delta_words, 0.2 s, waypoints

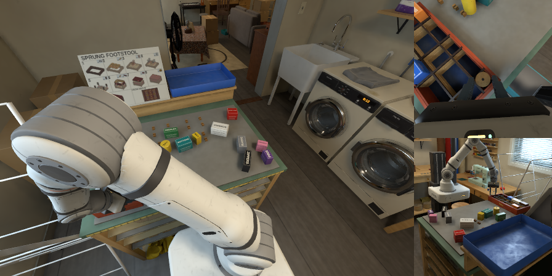R -311 633 275, 21 85 49, 91 1 -40, 41. Base. Camera 715, 0 73 68, 100 0 0

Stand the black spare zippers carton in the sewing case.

R up 20 ccw 1 B500500500
